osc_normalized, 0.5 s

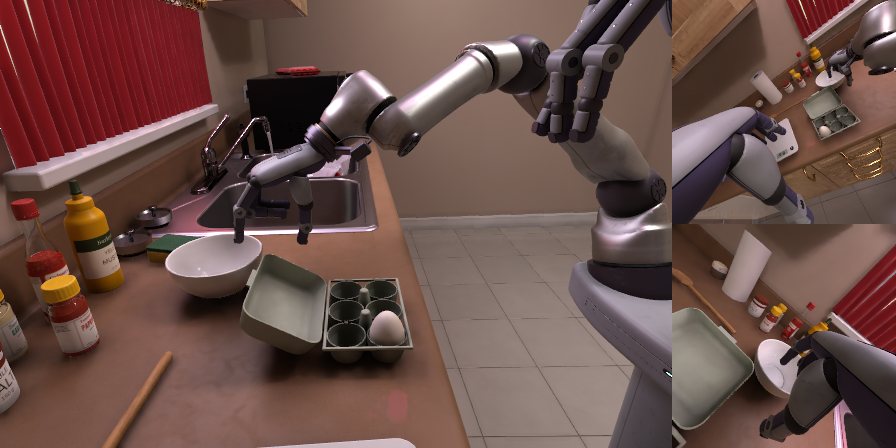R 741 -111 93, 21 2 -98, 97 8 21, 51, tips 16 1 137, 27 101 138, 6 37 99, -11 30 88. L 429 176 293, 0 0 -100, -100 0 0, 106, tips 17 12 136, 28 -115 137, 6 -116 138, -18 -116 134. Camera 704 469 349, -11 -91 -39, -99 13 -5

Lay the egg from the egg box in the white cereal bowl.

[-0.008, -0.028, -0.199, 0.000, 0.008, 0.003, 0.03, 0.000, 0.000, 0.000, 0.000, 0.000, 0.000, 0.000, 0.000, 0.000, 0.000, 0.000, 0.000, 0.000, -0.001, 0.000, 0.000, 0.000, 0.000, -1.00, 0.000, 0.000, 0.000, 0.000, 0.000, 0.000, 0.000, 0.000, 0.000, 0.000, 0.000, 0.000]
